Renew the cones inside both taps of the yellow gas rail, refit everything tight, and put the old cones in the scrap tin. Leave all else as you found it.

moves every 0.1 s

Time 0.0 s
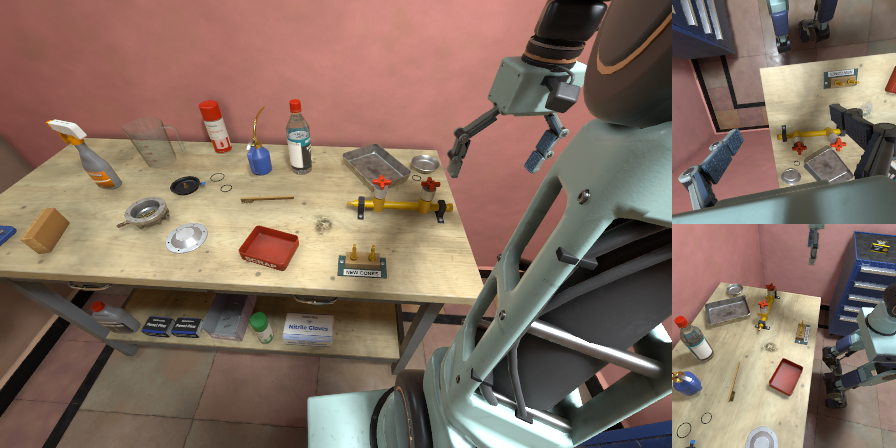C547 R569573357500600500400500490138e533499277

R500500500500500500460
R499501506500501500460
R498503515500503500460
R497506528500504500460
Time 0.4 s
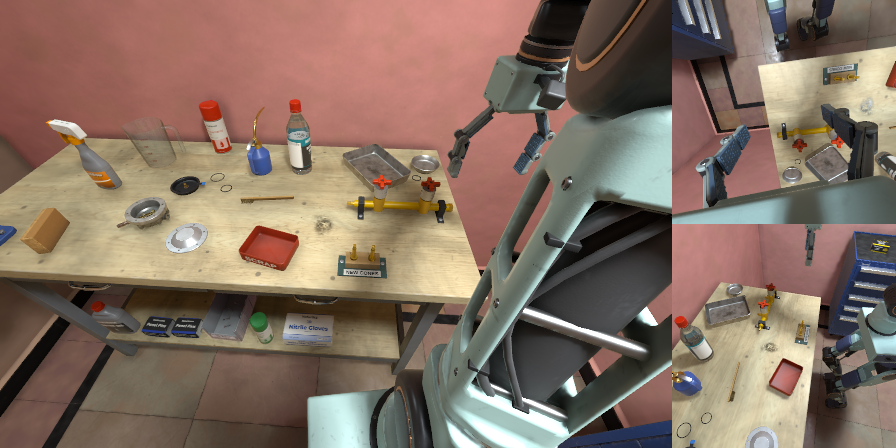C547 R569574361500600500400500493112e533499280

R496509540500504500460
R495510548500504500461
R494511551500504500500
R494513550501504500500
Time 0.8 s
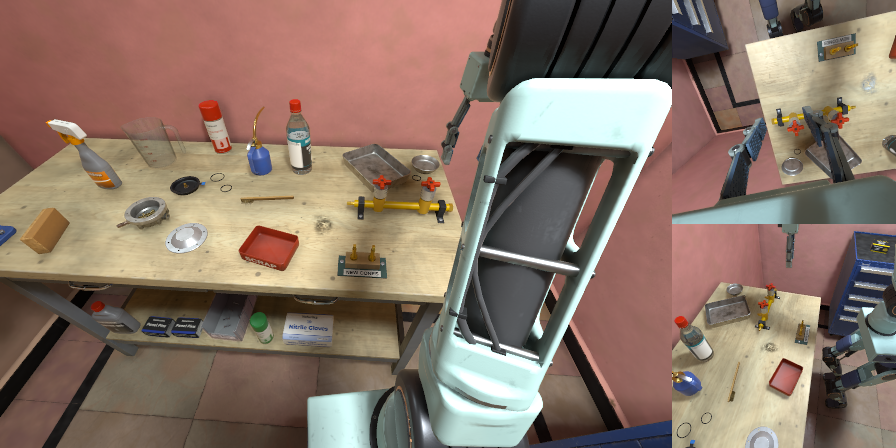C547 R566578382500600499400500499066e533505299

R495516549501504500500
R495520546501504500500
R495526544501504500500
R497531535501503500500
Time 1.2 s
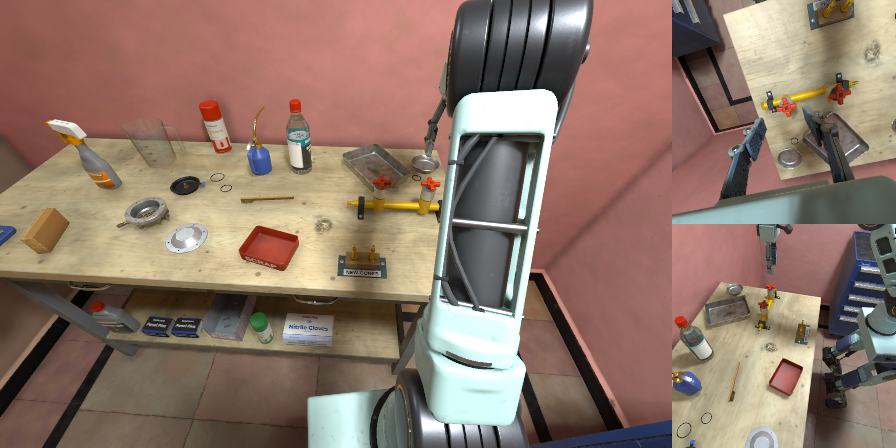C547 R564588402500600499400500505066e534516318

R498533523501502500500
R499527511
R499519503
R500511500
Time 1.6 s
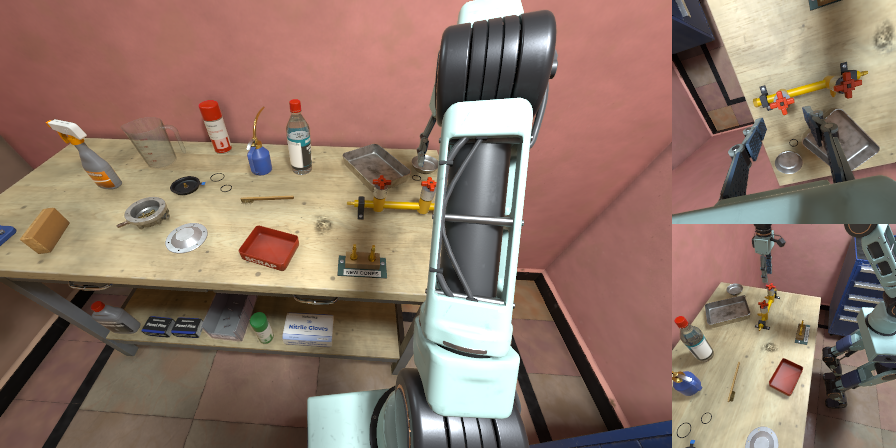C547 R564599406500600499400500507066e535522324

R500504500
hold
hold
R500508495
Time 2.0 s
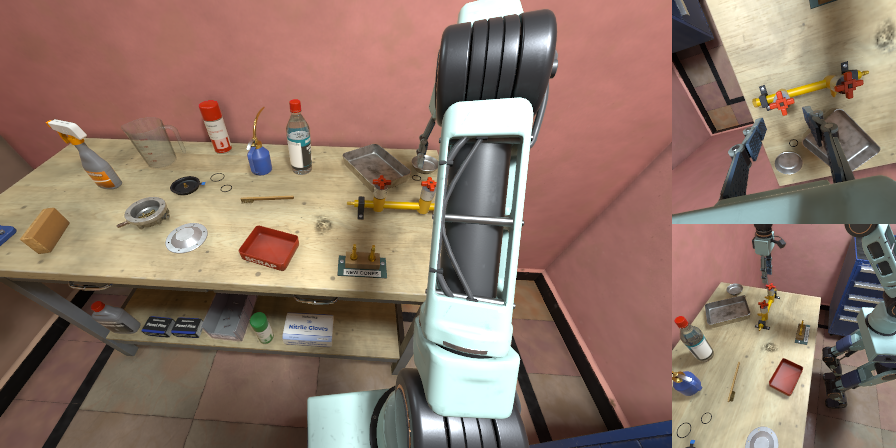C547 R564600406500600500400500507066e534521324

R499516490
R499521490
R500523494
R500521497
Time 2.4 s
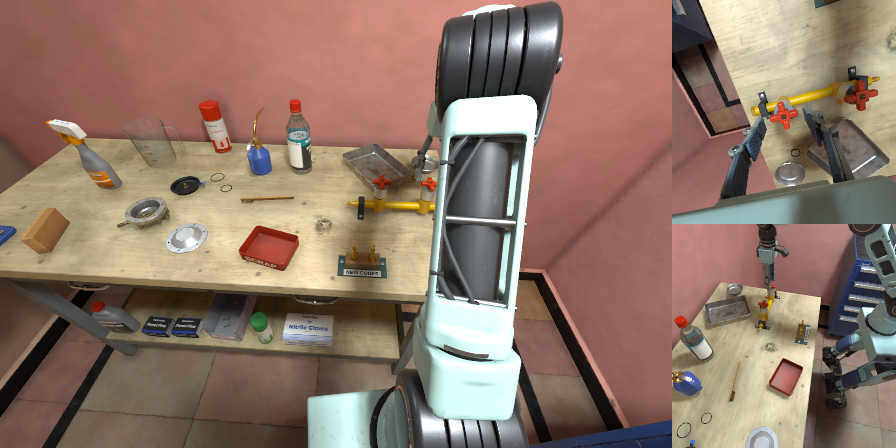C547 R563608403500600500400500506066e534520322

R500515499
R500507500
hold
hold
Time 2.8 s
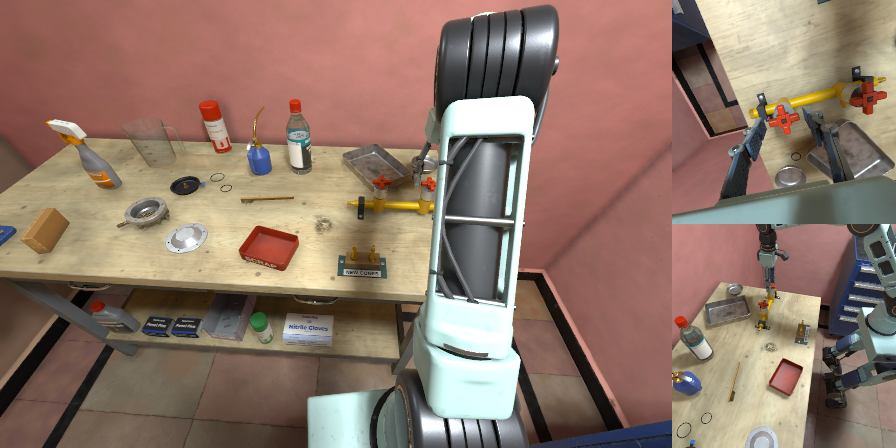C547 R563612403500600500400500506066e534520323

R500500500500500500460
R500500500500500500460
R500501500500500500460
R500500500500500500460
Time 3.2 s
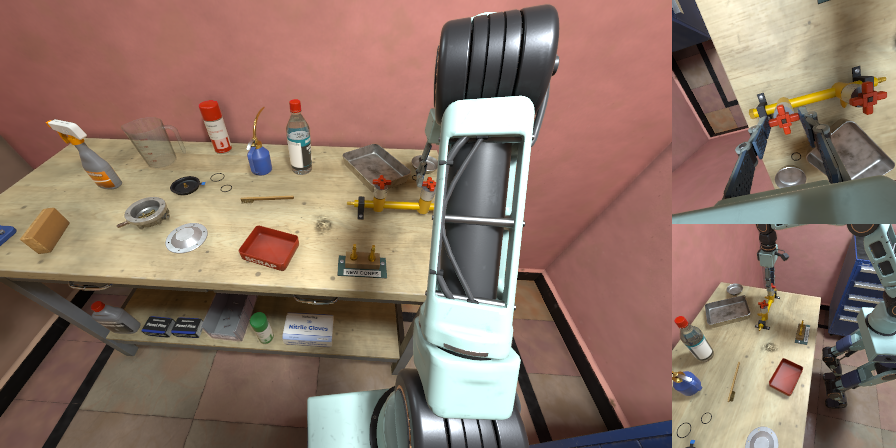C547 R563612403500600500400500506051e534520323

R500500500500500500490
R500500500500500500490
R500500500500500500490
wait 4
R500494500
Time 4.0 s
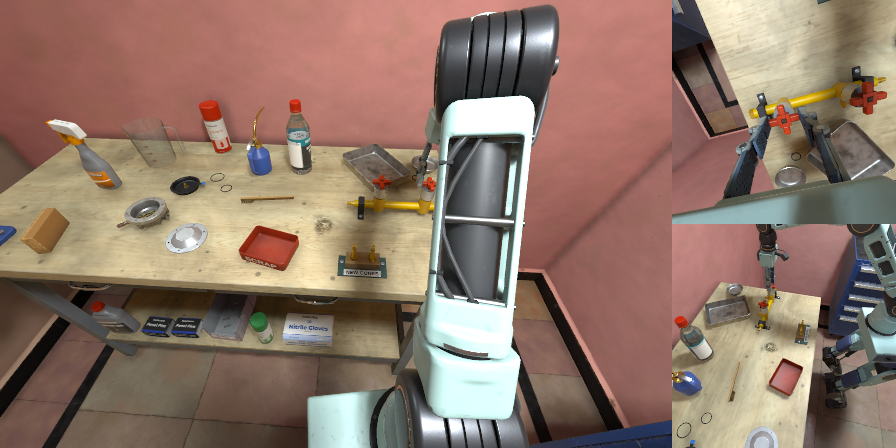C547 R563612403500600500400500506051e534520323

R500487500
R500481499
R500480497
R498485487
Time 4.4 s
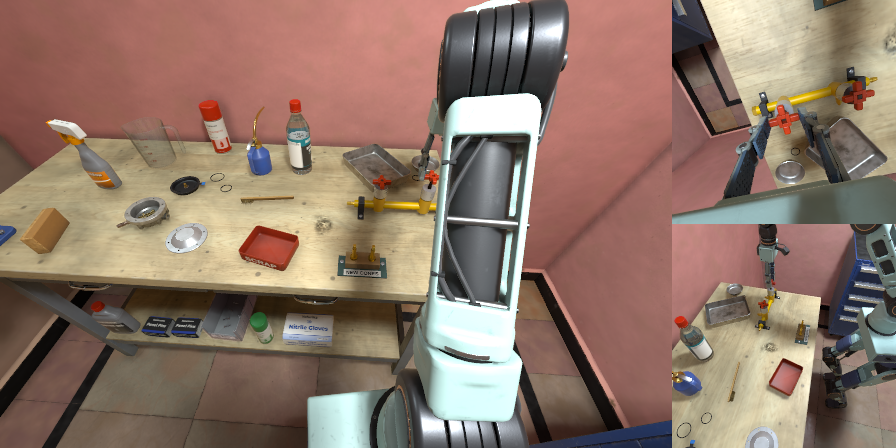C547 R563606402500600500400500506051e534519321

R496495476
R495506466
R494518461
R494529464
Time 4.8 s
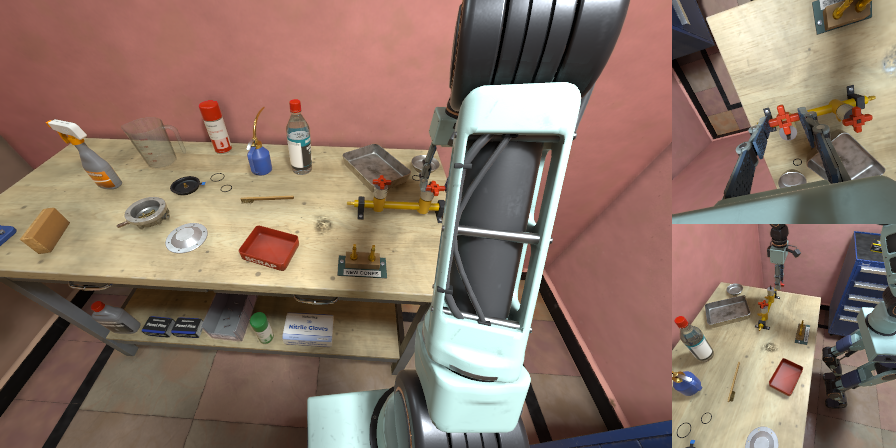C547 R561608388500600501400500506051e532511310

R495537472
R497543484
R499544493e497509515
R501539498
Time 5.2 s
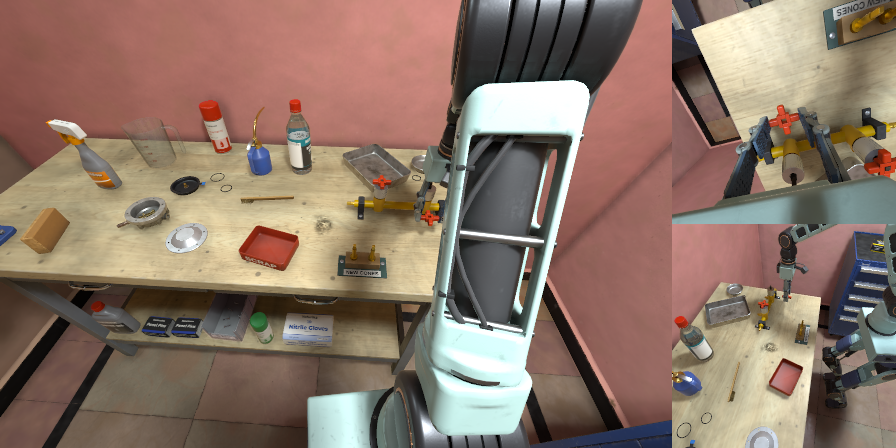C547 R560623380500600500400500506051e531511311

R500532500
R500522500
R500514500
R500507500
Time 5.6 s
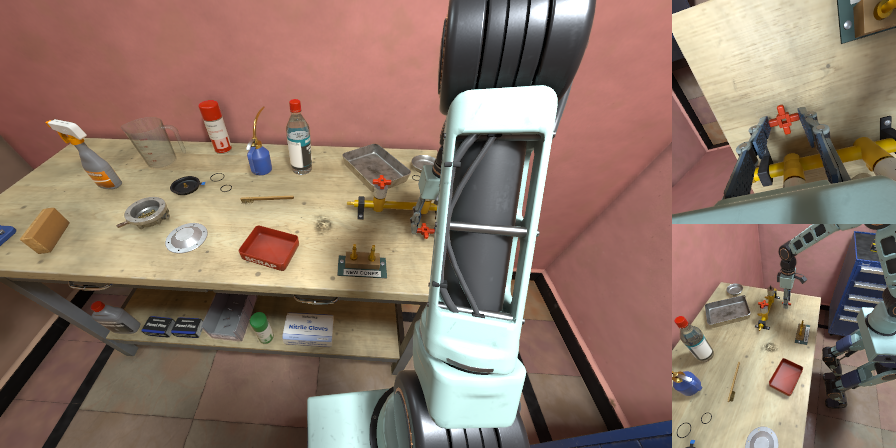C547 R560636380500600500400500506051e531514315

hold
hold
hold
R500501500
R500503500
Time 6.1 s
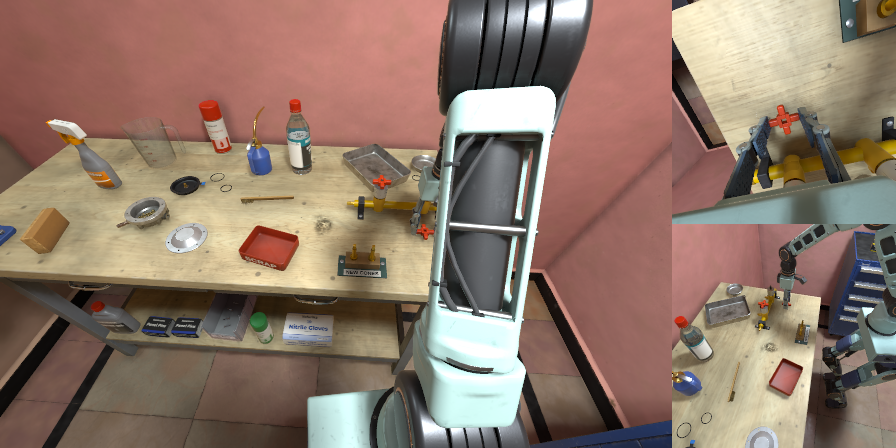C547 R560637380500600500400500506051e531515316

R500504500
R500504501
R500503500
R500503500
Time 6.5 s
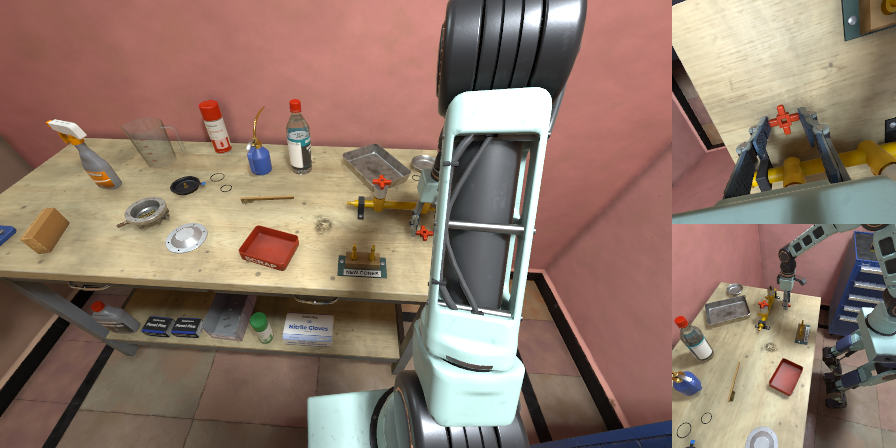C547 R560639380500600500400500506051e531515317

R500504500
R500505500
R500500500
hold
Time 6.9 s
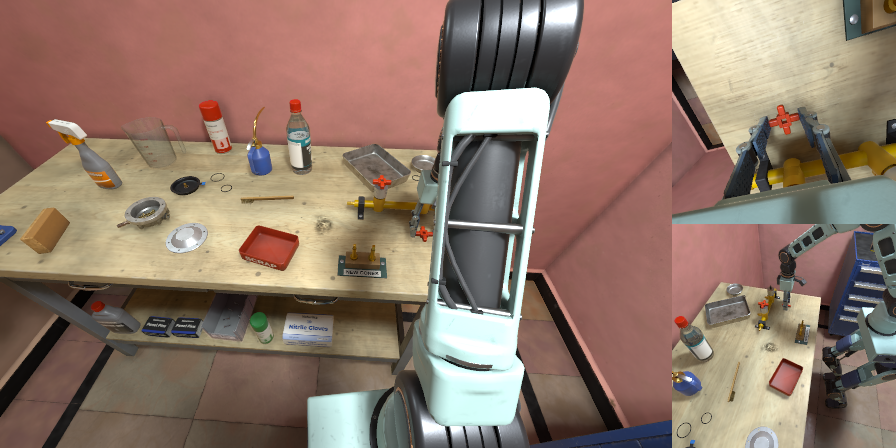C547 R560639380500600500400500506051e531516317

hold
hold
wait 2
R500500500500500500512
hold
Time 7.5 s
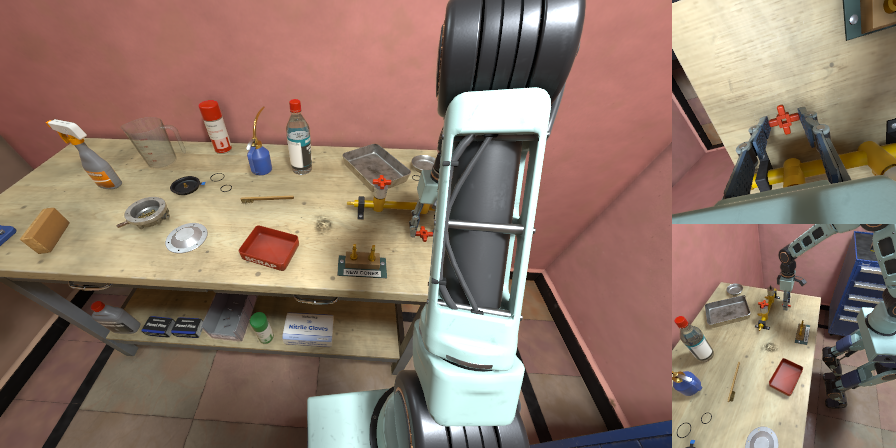C547 R560639380500600500400500506051e531516317

hold
hold
R500499500
R500492500
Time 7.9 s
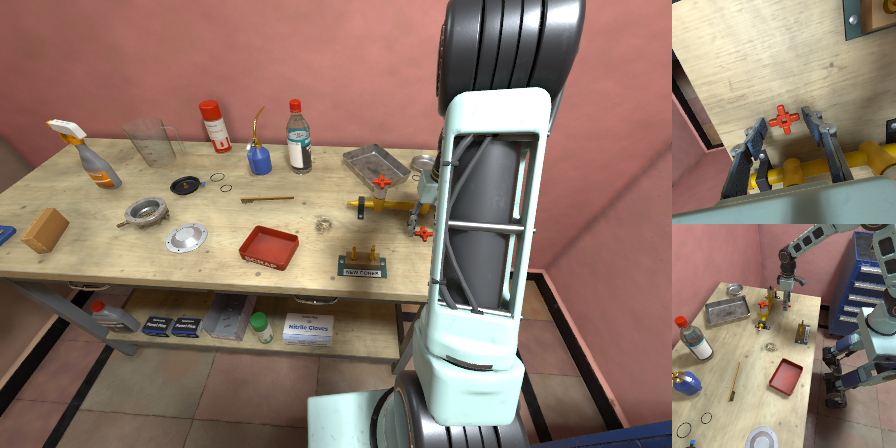C547 R560639380500600500400500506063e531516317

R500481500500502499500
R500470500500515499500
R500461500500532500489
R500458503500543500500
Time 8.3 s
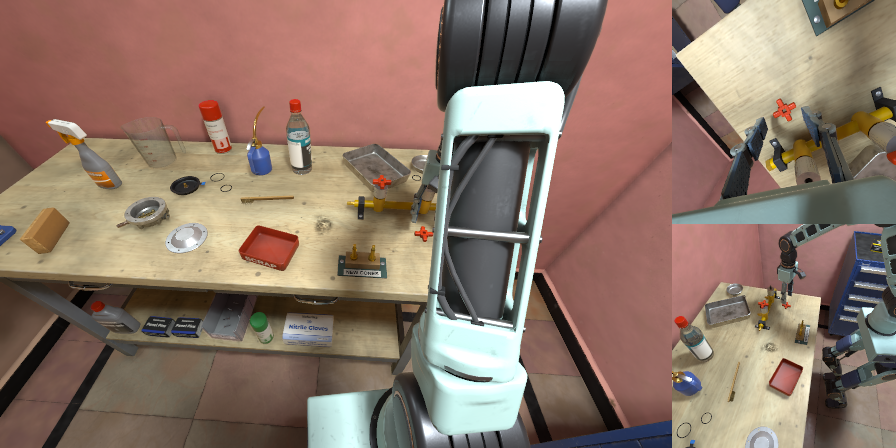C547 R560625380500600500408500538059e529512311

R501458507500549500500
R502462516500551500500
R504467526500551500500
R505477533499550500500
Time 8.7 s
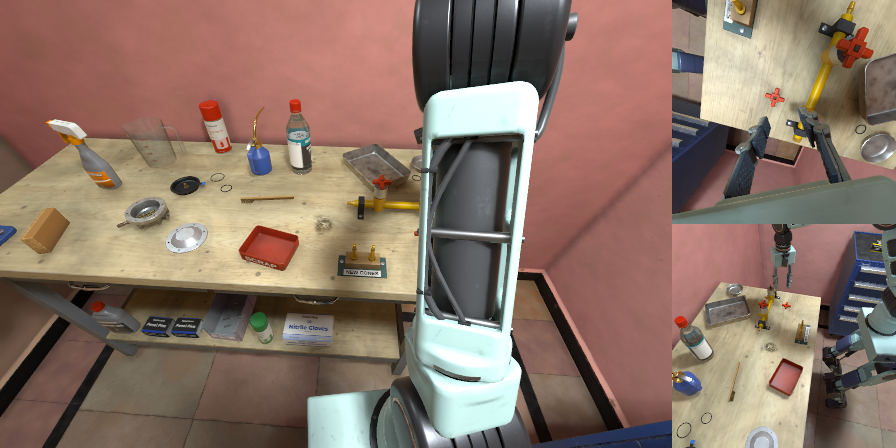C547 R561608389501600500460500592052e525512312

R506485537500550501500
R506495534500551500500
R505503527500551500500
R502512518500551500500
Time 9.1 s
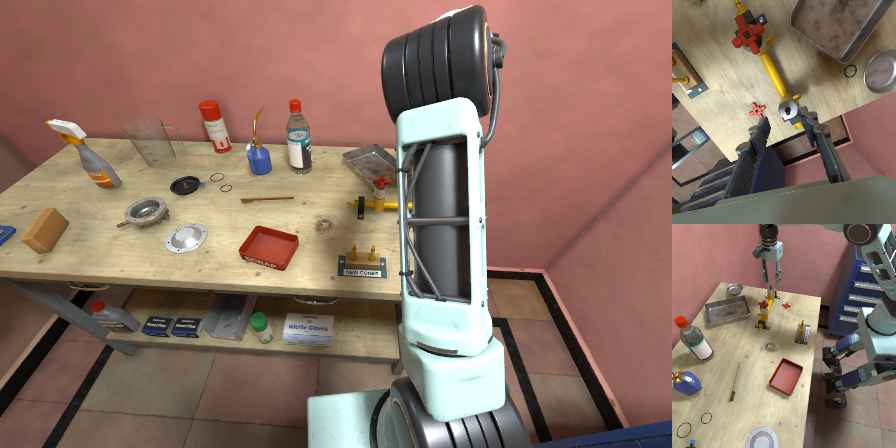C547 R563607402500600499535501594052e523522324

R501519508501551500500e488516515
R500523502501551499500
R500523500501549499500
R500519500500543500500
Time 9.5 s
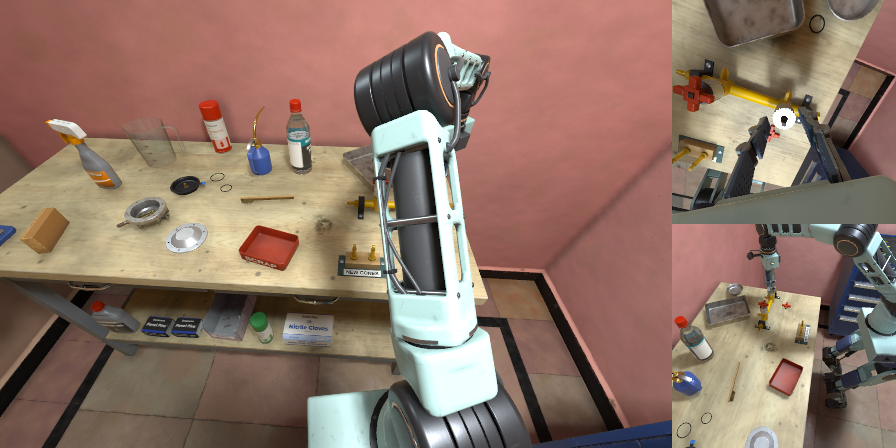C547 R563615403500600500586500551052e518528330

R501515500500533500460
R500509500500520500460
R500503500500507500460
R500500500500501500461
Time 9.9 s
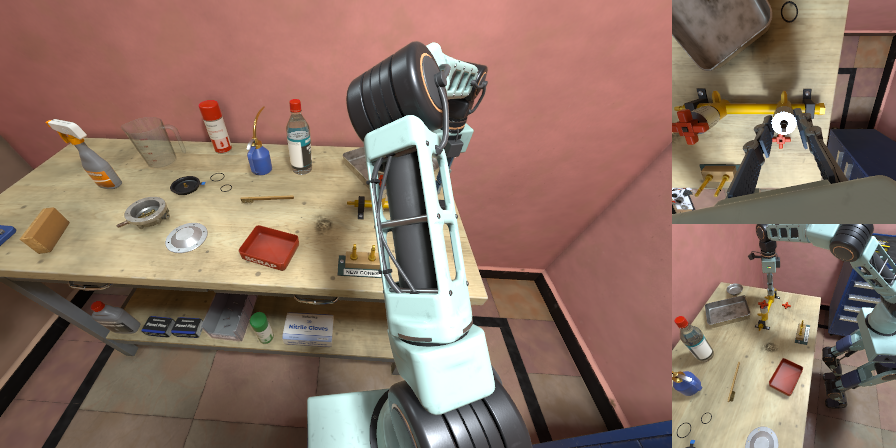C547 R563620403500600500598500521036e516531332

hold
hold
hold
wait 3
R500500500500475500500
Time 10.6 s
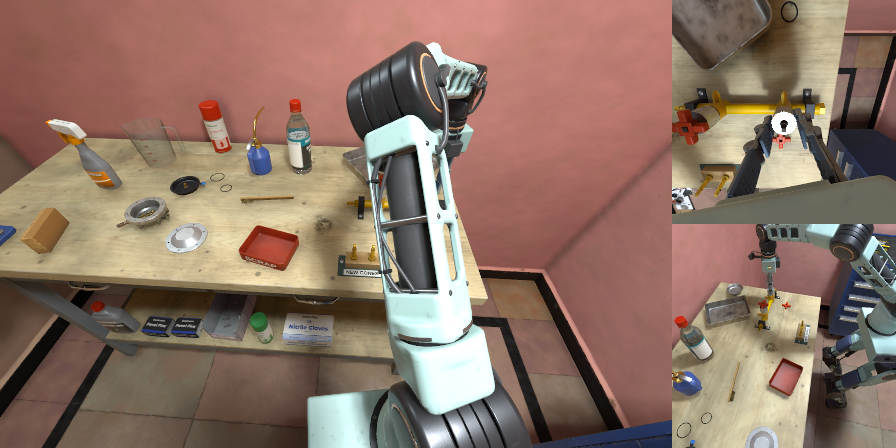C547 R563620403500600500598500521035e516531332

R500500500500450500500
R501500500500441500500
R501500500500440500500
R501500500500441500500
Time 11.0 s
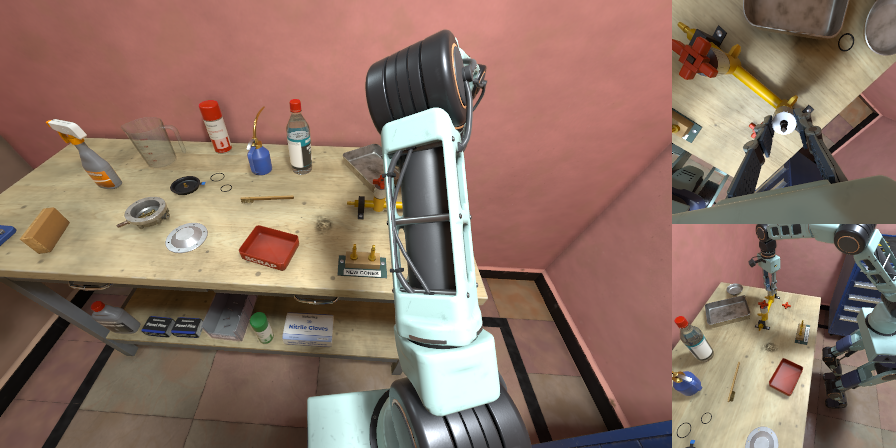C547 R563620403500600500552500585035e521527330

R501500500500441500500
R501500500500440501500e511494495
R501500500500441501500
R501500500500441500500
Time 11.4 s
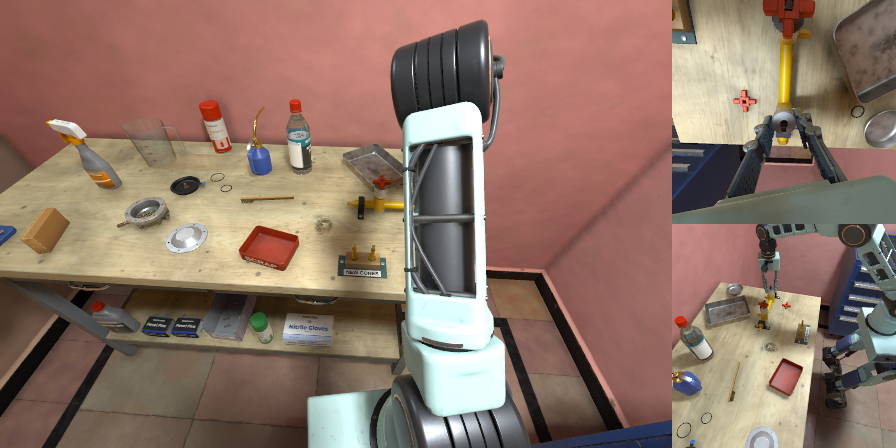C547 R563620403500600500476500597035e526524327

R501500500500441500500
R501500501500441500500
R501500501500441501500
R501500501500441501500
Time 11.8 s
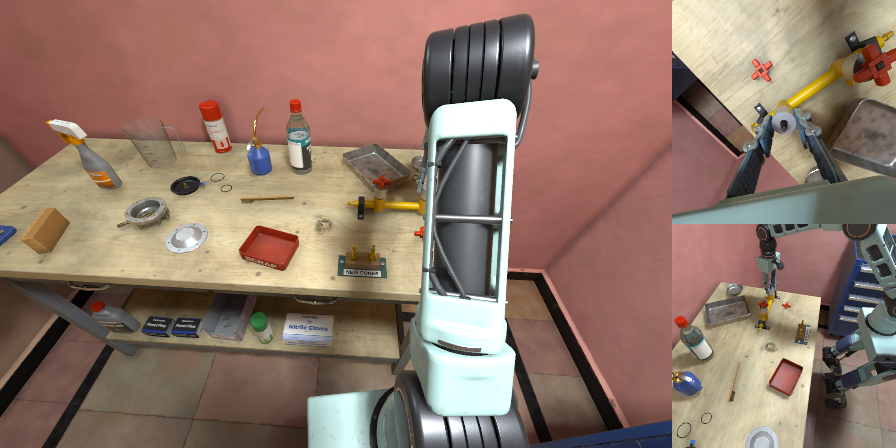C547 R564620403500600500405500531035e533522325

R500500501500442500500
R500500501500441500500
R500500501500441501500
R500500501500441501500
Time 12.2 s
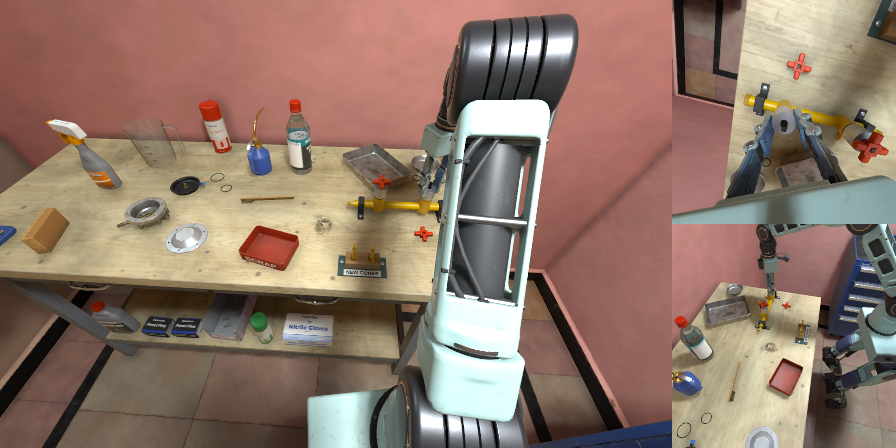C547 R564619403501600500416500446035e539521323

R500500501500441501500
R500500501500441501500
R500500501500441501500e510501498
R500500500500441500500
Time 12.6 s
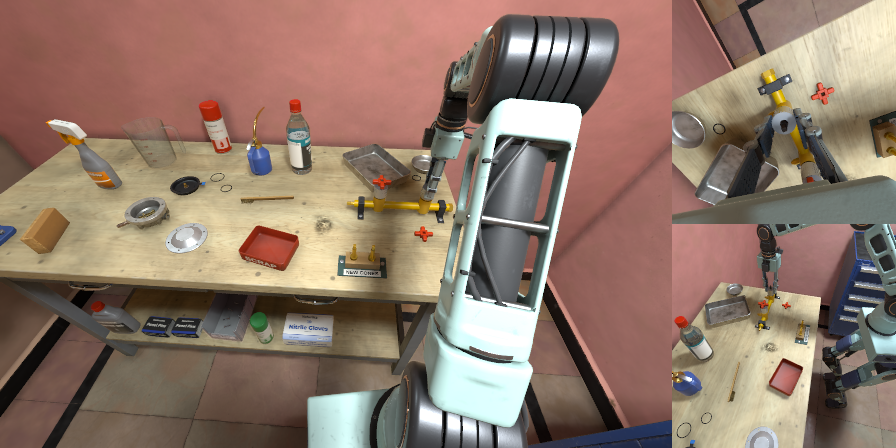C547 R564619403500600500490500400035e544521322

R499500500500441500500
R499500500499441500500
R500500500499445500500
R500500500500464500500
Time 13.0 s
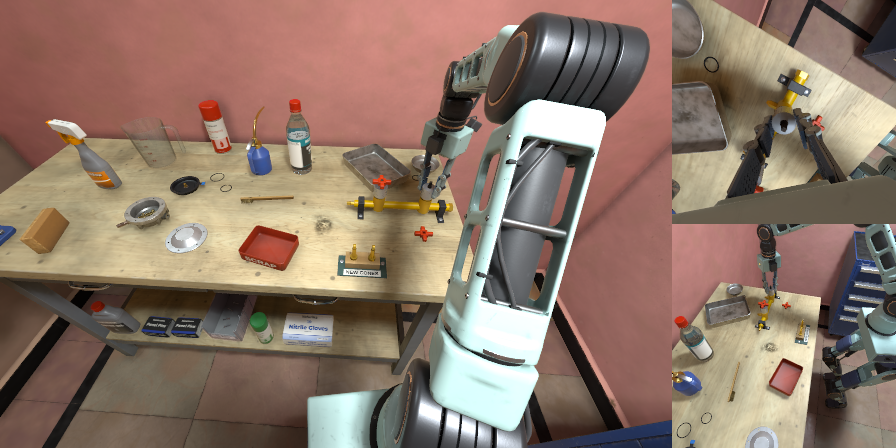C547 R564619403500600500570500429035e549521321

R500500500500485500500
hold
hold
R500500500500500500510
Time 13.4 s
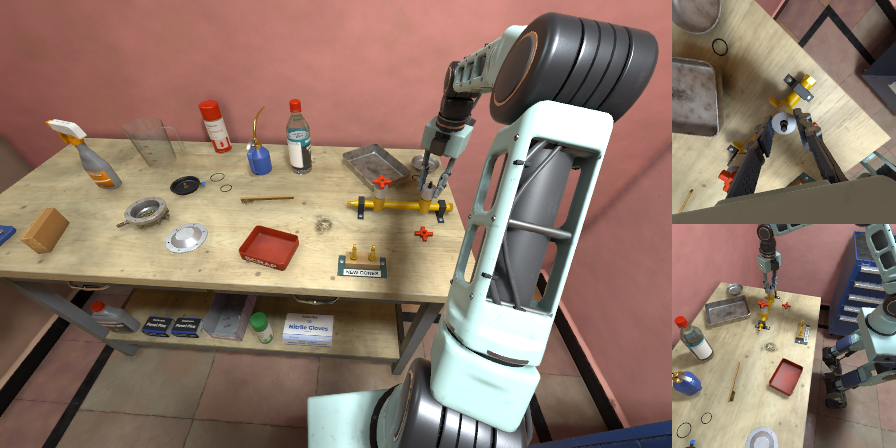C547 R564619403500600500579500438035e550521320

hold
hold
hold
R500500500499504500500
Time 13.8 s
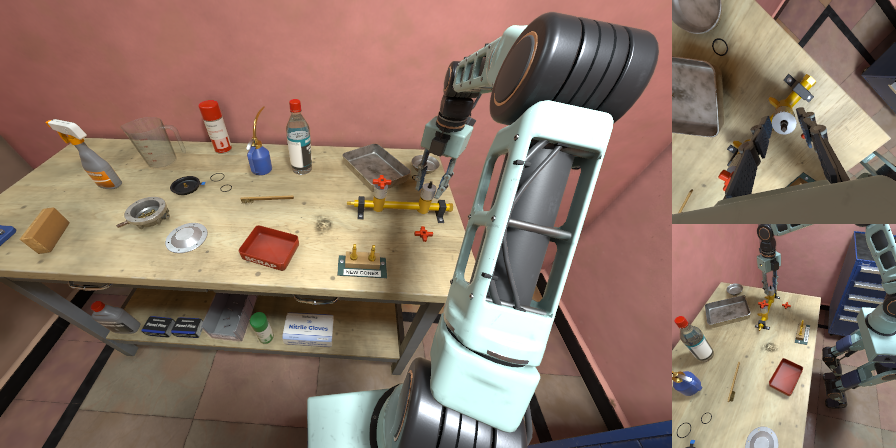C547 R564619403500600500579500439045e550521320

R500500500499525500500
R499501500500548500500
R499500500501557500500
R500500499500559500500
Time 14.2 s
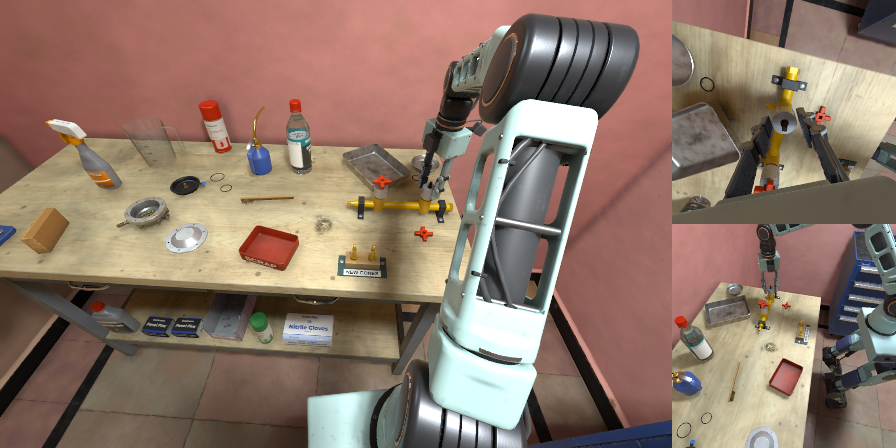C547 R563619403500600500531500405045e546521321

R500500500500559500500
R500500501500558500500
R500500500500559500500
R500500500500559500500
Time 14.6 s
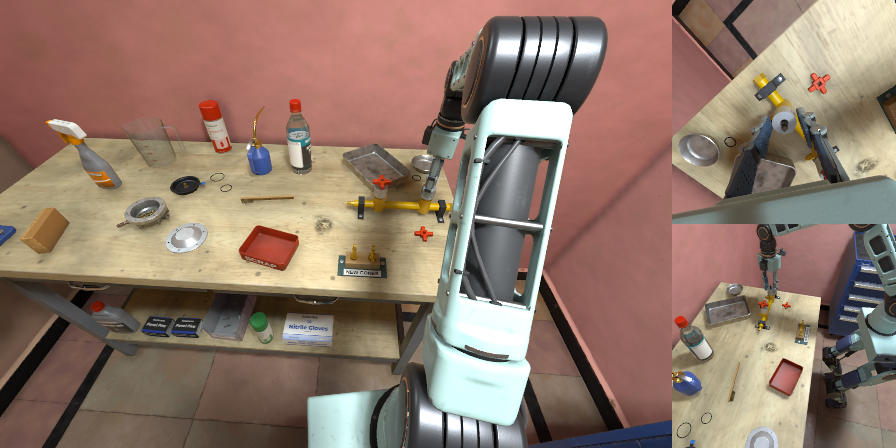C547 R564619403500600500445500417045e541521322

R500500500499559500500
R500500500499559500500
R500500500500558499500e484502505
R500500499500558499500
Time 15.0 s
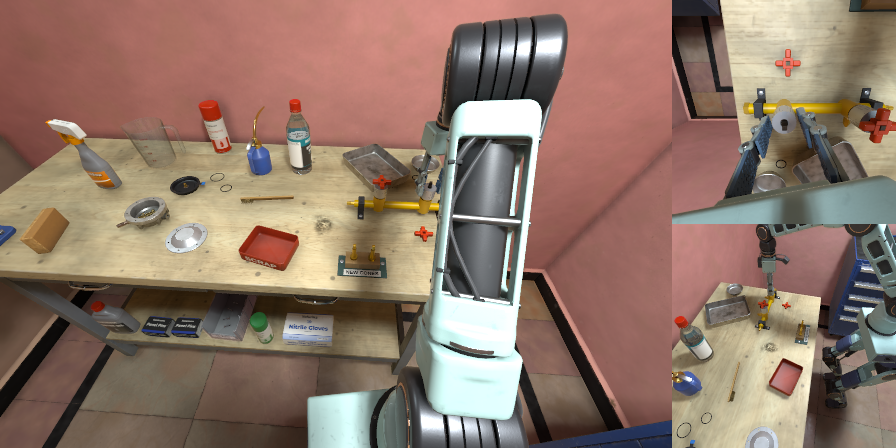C547 R563619403500600500400500491046e535522324

R500500500500559500500
R501500500500560500500
R500500500500559500500
R499500500500559500500
